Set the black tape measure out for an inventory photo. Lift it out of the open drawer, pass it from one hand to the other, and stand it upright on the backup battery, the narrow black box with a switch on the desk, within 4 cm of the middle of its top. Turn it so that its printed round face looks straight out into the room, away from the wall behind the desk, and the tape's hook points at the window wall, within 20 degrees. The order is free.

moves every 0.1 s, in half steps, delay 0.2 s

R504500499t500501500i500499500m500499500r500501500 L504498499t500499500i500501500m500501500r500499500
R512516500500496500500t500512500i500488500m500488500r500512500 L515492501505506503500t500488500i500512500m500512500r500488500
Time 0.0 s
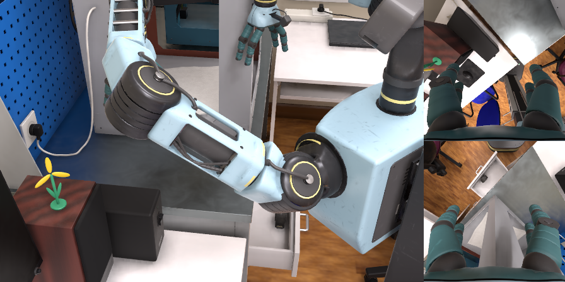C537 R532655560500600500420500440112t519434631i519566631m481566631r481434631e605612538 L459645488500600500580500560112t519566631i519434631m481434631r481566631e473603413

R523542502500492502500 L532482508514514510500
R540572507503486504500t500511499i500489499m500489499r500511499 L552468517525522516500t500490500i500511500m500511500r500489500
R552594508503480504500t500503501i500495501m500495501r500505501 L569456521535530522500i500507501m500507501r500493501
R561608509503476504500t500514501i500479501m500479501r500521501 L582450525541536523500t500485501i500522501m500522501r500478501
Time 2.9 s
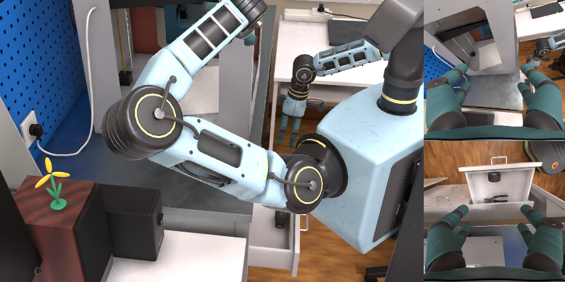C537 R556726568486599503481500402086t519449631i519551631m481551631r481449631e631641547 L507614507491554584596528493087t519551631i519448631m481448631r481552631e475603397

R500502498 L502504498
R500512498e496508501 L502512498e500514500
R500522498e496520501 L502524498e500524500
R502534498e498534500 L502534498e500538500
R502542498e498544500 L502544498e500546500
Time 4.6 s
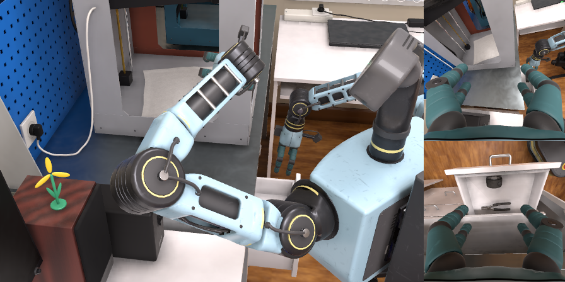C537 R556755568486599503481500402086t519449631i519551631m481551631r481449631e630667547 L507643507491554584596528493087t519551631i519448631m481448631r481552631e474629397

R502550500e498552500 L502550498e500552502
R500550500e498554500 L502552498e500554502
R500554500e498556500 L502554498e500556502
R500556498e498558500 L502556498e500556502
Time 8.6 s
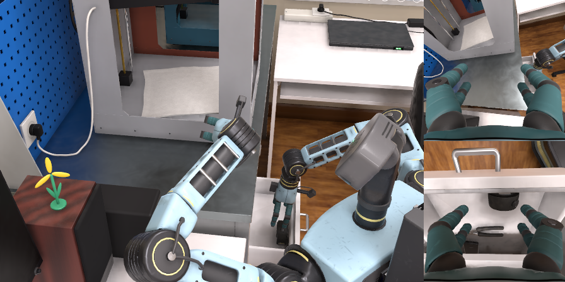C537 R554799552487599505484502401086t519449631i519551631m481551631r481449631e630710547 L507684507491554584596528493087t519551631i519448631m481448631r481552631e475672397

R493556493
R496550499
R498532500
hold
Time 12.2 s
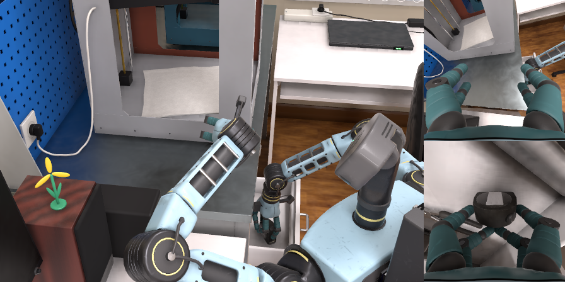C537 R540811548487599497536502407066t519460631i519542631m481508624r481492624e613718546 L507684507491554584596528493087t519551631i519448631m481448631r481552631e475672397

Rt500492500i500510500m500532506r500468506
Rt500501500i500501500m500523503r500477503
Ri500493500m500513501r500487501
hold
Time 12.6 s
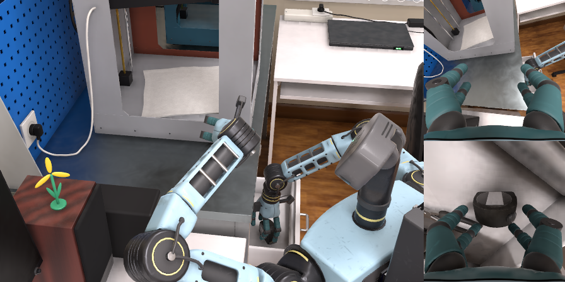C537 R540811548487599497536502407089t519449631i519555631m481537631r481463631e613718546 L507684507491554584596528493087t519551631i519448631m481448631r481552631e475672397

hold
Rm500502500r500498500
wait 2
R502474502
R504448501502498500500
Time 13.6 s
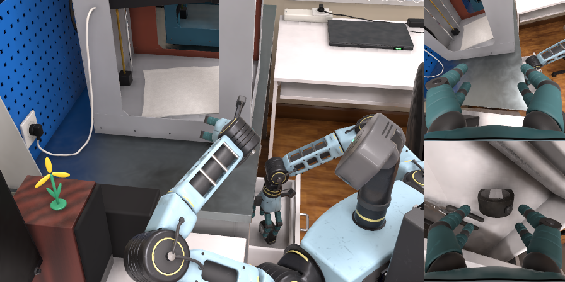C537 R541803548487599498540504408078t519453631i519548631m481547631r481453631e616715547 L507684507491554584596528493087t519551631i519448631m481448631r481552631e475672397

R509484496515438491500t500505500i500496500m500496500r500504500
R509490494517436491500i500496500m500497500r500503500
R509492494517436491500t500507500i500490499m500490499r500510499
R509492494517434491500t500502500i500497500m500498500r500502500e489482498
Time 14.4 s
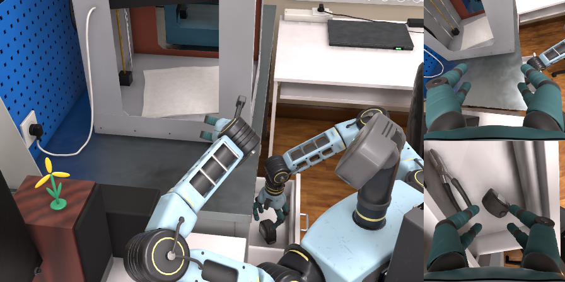C537 R544798547494599510590510457044t519470631i519530631m481529631r481471631e615708547 L507684507491554584596528493087t519551631i519448631m481448631r481552631e475672397

R511492496517436491500i500503500
R511492496517436491500
R511492496515438491500
R509494496515442493500
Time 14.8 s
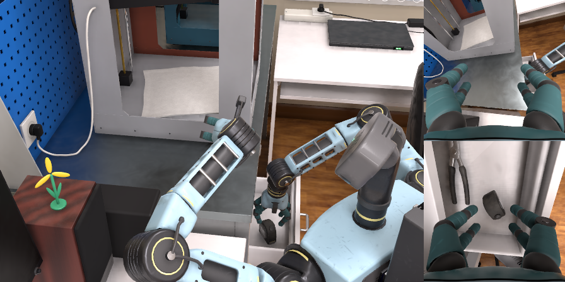C537 R546797547494598517600507495053t519465631i519534631m481535631r481465631e615706547 L507684507491554584596528493087t519551631i519448631m481448631r481552631e475672397

R509494496513452493500e500484498
R507496497509464494500
R504496497506478497500
hold
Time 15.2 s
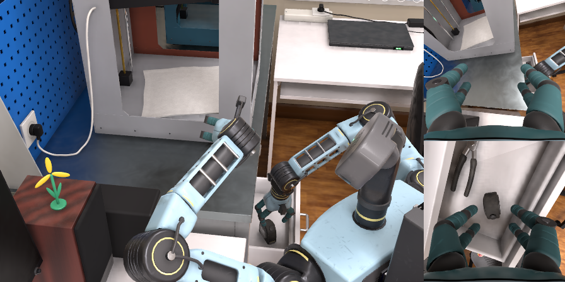C537 R547796546492597523596502527054t519465631i519535631m481535631r481465631e616704547 L507684507491554584596528493087t519551631i519448631m481448631r481552631e475672397

hold
R502500500
hold
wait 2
R494520503500498500500
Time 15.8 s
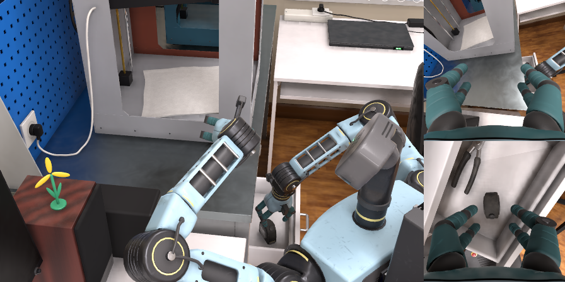C537 R547796546491597524594500534054t519465631i519535631m481535631r481465631e616702546 L507684507491554584596528493087t519551631i519448631m481448631r481552631e475672397

R489542508
R488558510
R488558510500498500500t500505500i500495500m500495500r500505500
R492552510e482540499
R496544509t500505500i500495500m500495500r500505500e489536498
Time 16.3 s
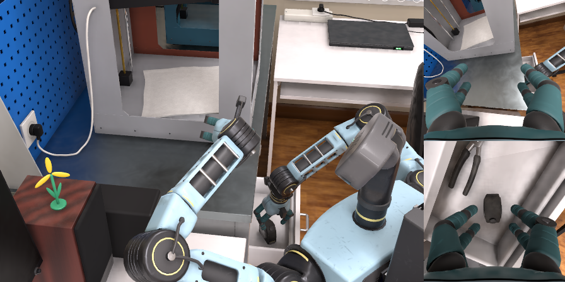C537 R546801547491597524594500535054t519465631i519535631m481535631r481465631e614706546 L507684507491554584596528493087t519551631i519448631m481448631r481552631e475672397

R499530506t500506499i500490498m500490498r500510498
Rt500501500i500499500m500499500r500501500
R500504500
Rt500504501i500497501m500497501r500503501
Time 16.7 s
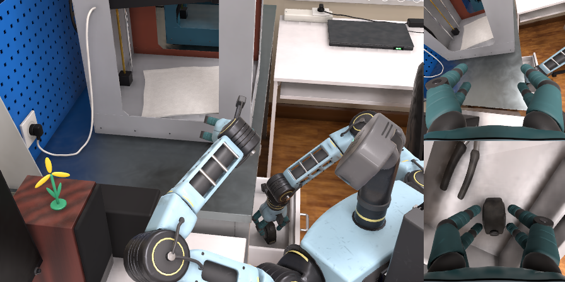C537 R545809549491597524594500535041t519471631i519529631m481529631r481471631e611712546 L507684507491554584596528493087t519551631i519448631m481448631r481552631e475672397

hold
Rt500505500
Rt500506500i500495500m500495500r500505500
Rt500506500i500495500m500495500r500505500
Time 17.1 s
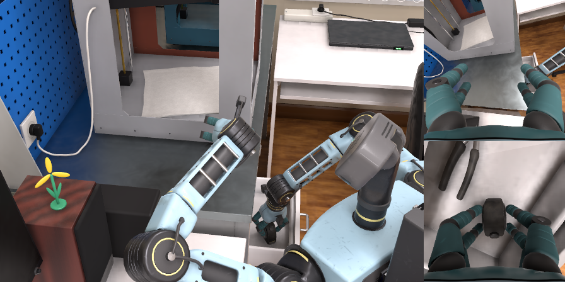C537 R545810549491597524593500536035t519475631i519525631m481526631r481474631e611712546 L507684507491554584596528493087t519551631i519448631m481448631r481552631e475672397

Rt500500499i500495500m500499500r500505500
Rt500506497i500491497m500491497r500509497
Rt500517493i500476490m500475490r500524490
Rt500526489i500463480m500463480r500536480
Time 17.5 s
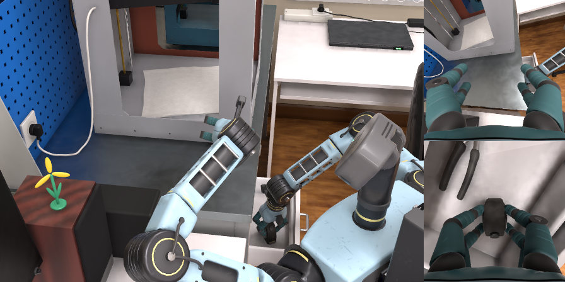C537 R544810549491597524593500536029t519478632i519523632m481523632r481478632e611712546 L507684507491554584596528493087t519551631i519448631m481448631r481552631e475672397

Rt500527488i500461478m500460478r500538478
hold
Ri500461477
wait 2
R506478499
R512454498
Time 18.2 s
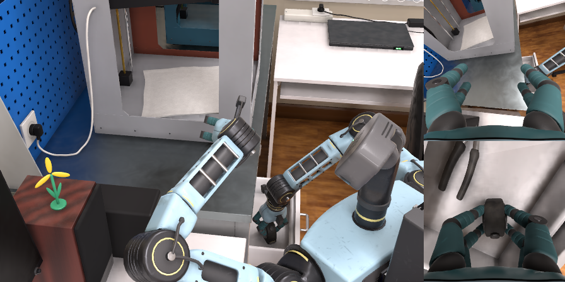C537 R545810549491597524593500536025t519480630i519521631m481521631r481480631e611712546 L507684507491554584596528493087t519551631i519448631m481448631r481552631e475672397

R520420496
R526396495
R528376495500492502500
R526366495499484504500e573436496
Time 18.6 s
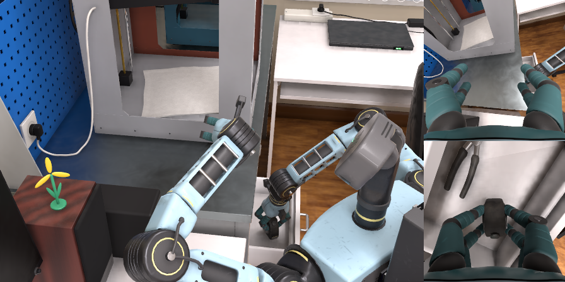C537 R547802549490597524593500536025t519480630i519521631m481521631r481480631e614709547 L507684507491554584596528493087t519551631i519448631m481448631r481552631e475672397

R520360496500474508500e580438491
R516358497500468510500e583446486
R512358498498464513500e582456482
R512358498498462513500
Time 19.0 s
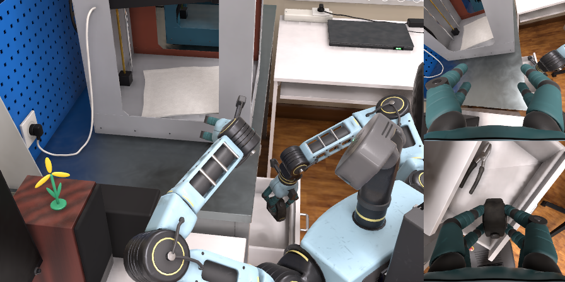C537 R550780548485596523589504545025t519480630i519521631m481521631r481480631e627698546 L507684507491554584596528493087t519551631i519448631m481448631r481552631e475672397

R507358497498460513500
R504358497498460513500
R492358491498460513500
R479360488498460513500
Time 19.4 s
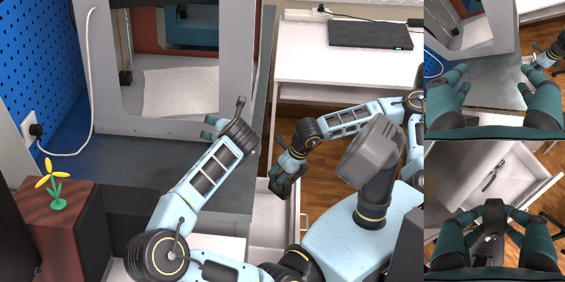C537 R552756548473595518577510563025t519480630i519521631m481521631r481480631e641692543 L507684507491554584596528493087t519551631i519448631m481448631r481552631e475672397

R462366481499458515500e492470491
R445374476499456515500e473466495
R429384469499456516500e451462497
R416394465499458516500
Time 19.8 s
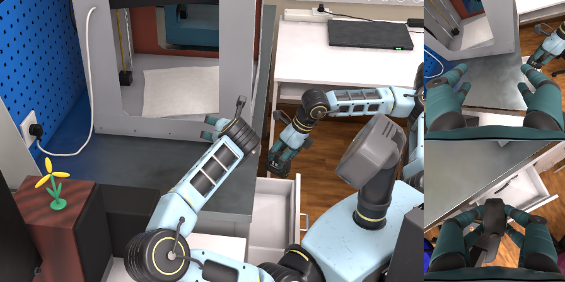C537 R548733546463592509559516579025t519480630i519521631m481521631r481480631e645688541 L507684507491554584596528493087t519551631i519448631m481448631r481552631e475672397

R407402461499460515500
R401408460499462515500
R398412458499462515500
R398412458499462516500
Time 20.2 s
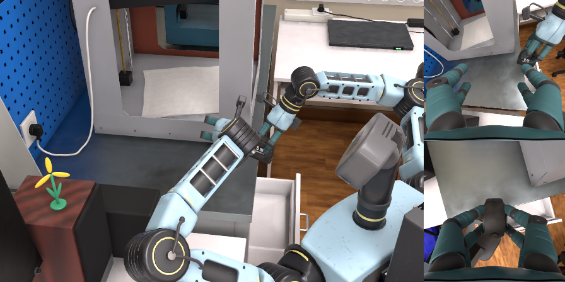C537 R533716540454589498536521591025t519480630i519521631m481521631r481480631e635682541 L507684507490554584596528493087t519551631i519448631m481448631r481552631e475672397

R403416459499464516500
R409422462499466515500
R425434469498472513500
R442448474498478511500
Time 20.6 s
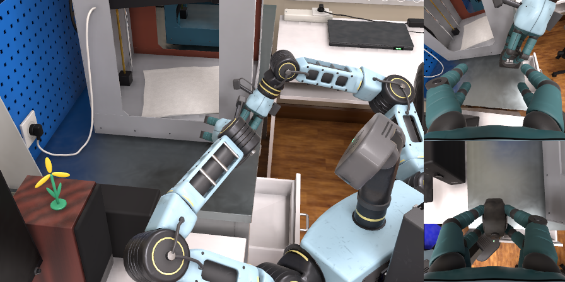C537 R516701533449585486514524596025t519480630i519521631m481521631r481480631e618678539 L507684507490554584596528493087t519551631i519448631m481448631r481552631e475672397

R466468484
R484482493501494504500
R498492498
R502496500
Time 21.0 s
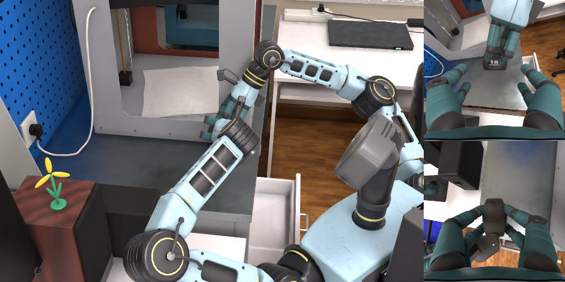C537 R506693529448583479501525597025t519480630i519521631m481521631r481480631e606677535 L507684507490554584596528493087t519551631i519448631m481448631r481552631e475672397

R504498499500500502500
hold
hold
hold
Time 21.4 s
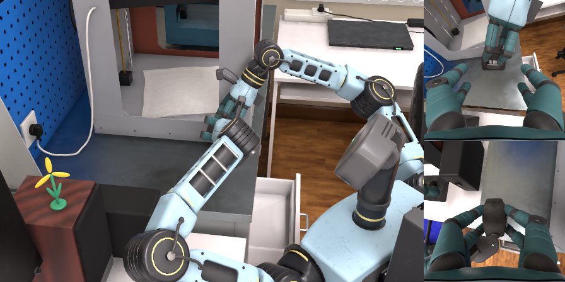C537 R506693529447582479500525597025t519480630i519521631m481521631r481480631e605677535 L507684507491554584596528493087t519551631i519448631m481448631r481552631e475672397

Rt500525489m500461477
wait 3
L500512520
L496528542
L493540560
L492542565
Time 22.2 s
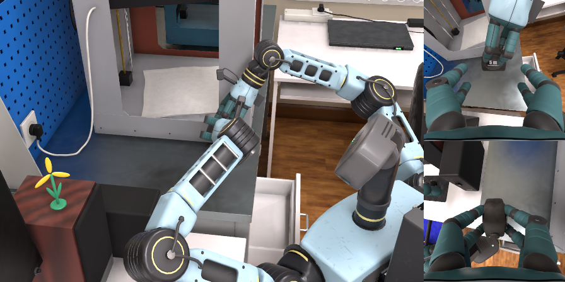C537 R506693529447582479500525597025t519479630i519521631m481521631r481480631e606677535 L507685509491554584596528493087t519551631i519448631m481448631r481552631e475672397

L495540560
L496536554t500496500i500505500m500506500r500494500
L497530547
L498524541t500496500i500505500
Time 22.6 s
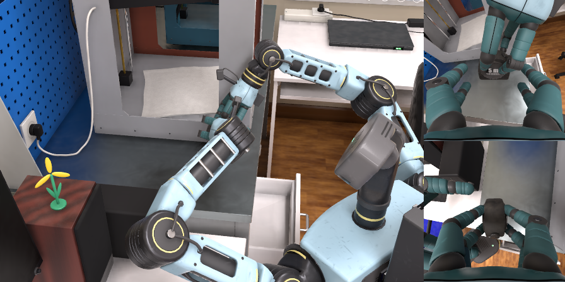C537 R506693530447582479500525597025t519479630i519521631m481521631r481480631e606677535 L505692519491554583596528493087t519551631i519448631m481448631r481552631e475671405

L499516527t500496500i500507501m500507501r500493501
L500508512t500488500i500518500m500518500r500482500
Lt500499500i500501500m500499500r500501500
Lt500497500i500502500m500498500r500502500
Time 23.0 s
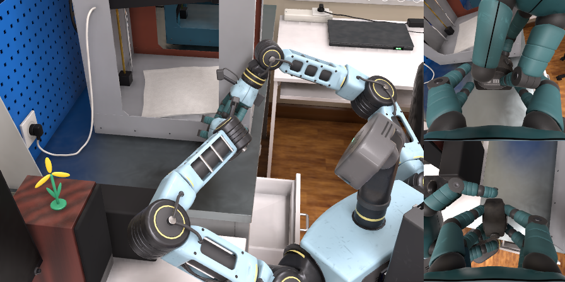C537 R506693530447582479500525597025t519479630i519521631m481521631r481480631e606677535 L505696526491554584596528493074t519546631i519455631m481456631r481544631e475671412

Lt500496500
Lt500496500i500500499
Lt500496500r500501500
Lt500495500i500499500m500499500
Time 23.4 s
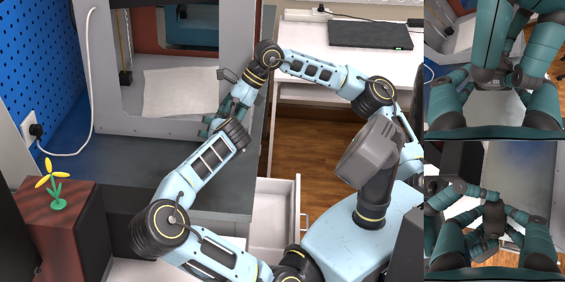C537 R506693530447582479500525597025t519479630i519521631m481521631r481480631e606677535 L505697526491554584596528493063t519539631i519459632m481455631r481544631e475671412

hold
Lt500495499i500509500m500508500r500492500
R504498499 Lt500485497i500527496m500526497r500474497
Lt500474493i500541488m500541490r500459490
Lt500471491i500543485m500544487r500458487
Lm500543488
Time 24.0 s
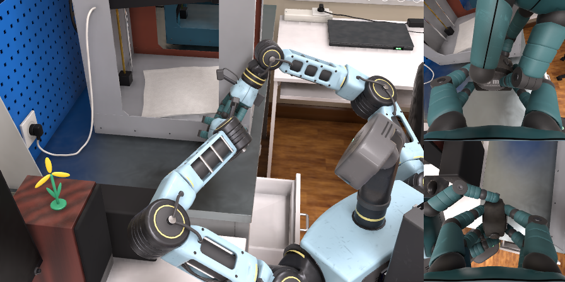C537 R506693530447582479500525597025t519479630i519521631m481521631r481480631e606677535 L505697526491554584596528493058t519536631i519462631m481458631r481541632e475671412

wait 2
Rt500513496i500478491m500478492r500521492
Rt500501500i500501500m500500501r500500499
Rt500498500i500502500m500502500r500498500
Rt500496500i500504500m500504500r500496500
Rt500492500i500508500m500508499r500492500
Rt500491500i500508500r500491500
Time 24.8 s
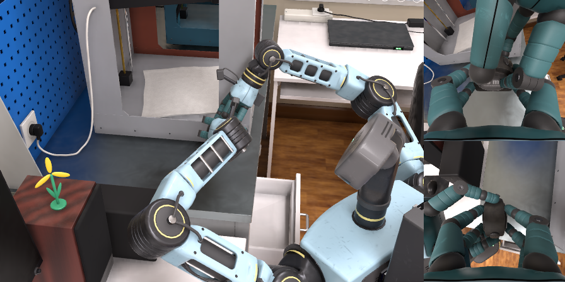C537 R506693530447582479500525597030t519477631i519523631m481524631r481477631e606677535 L505697526490554584596528493055t519534630i519463631m481458631r481540631e475671412

Rt500495500r500494500
R502500498i500502500
R508490500m500501500
R519474505e507488495
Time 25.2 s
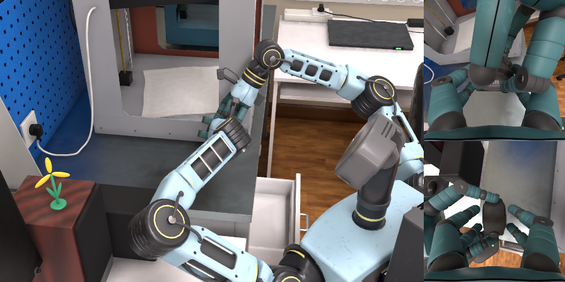C537 R506693530447582479500525597046t519469631i519531631m481530631r481469631e606677535 L505697526491554584596528493055t519534630i519463631m481458631r481540631e475671412

R532450510e515480491 L495498493502494502500e503496493
R548430515 L481496483506486501500e503496483
R554416518 L460496469510472500500
R559412519 L438496455512458498500
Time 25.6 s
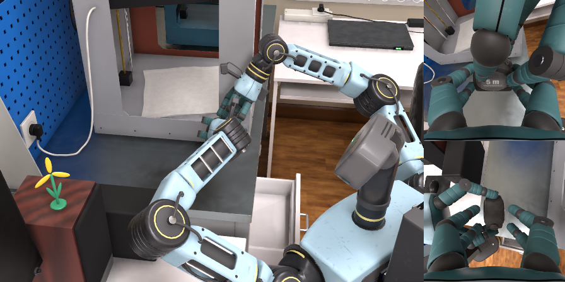C537 R509688531447582479500525597046t519469631i519531631m481531631r481469631e607675535 L504697526489553584596528495055t519534630i519463631m481458631r481540631e475671412

R554418518 L424494445514448497500
R546432516 L411494438518440497500
R532452510 L404494435518436499500e498506466
L402494433520434498500e501504473
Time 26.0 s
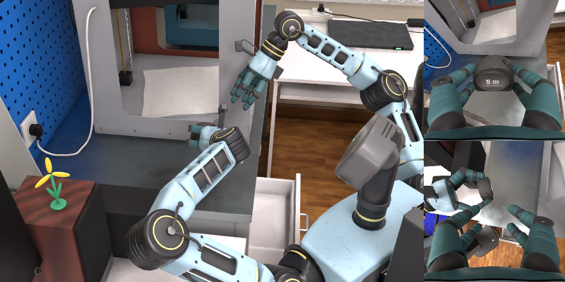C537 R518674534447582479500525597046t519469631i519531631m481531631r481469631e610671533 L493696518470548583594527519055t519534630i519463631m481458631r481540631e474671406

R508490500 L402494433520432498500e501502482
R504496499 L402492433520432498500
L400494434518430497500e490514500
L400492434518430497500
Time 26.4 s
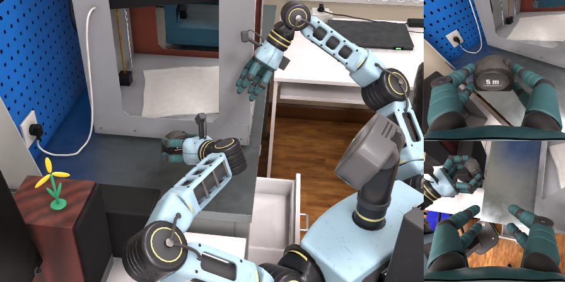C537 R521669535447582479500525597046t519469631i519531631m481531631r481469631e610669531 L475695507441540571581521555055t519534630i519463631m481458631r481540631e474673400

L402494433520430496500
L405494437520432498500
L416498443518432499500
L433500456518432499500
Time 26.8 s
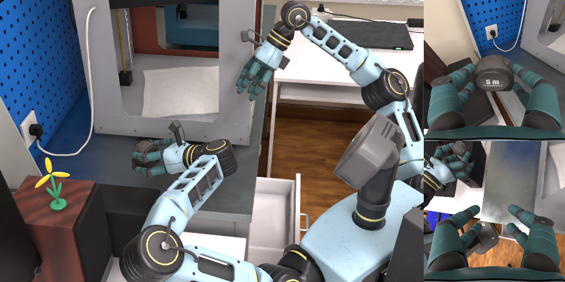C537 R521669536447582479500525597046t519469631i519531631m481531631r481469631e610669531 L458695496419535547553511584055t519534630i519463631m481458631r481540631e472675400

L444512464514442499500t500473493
L446532463510462500500
L453546466
L467552474e489524486
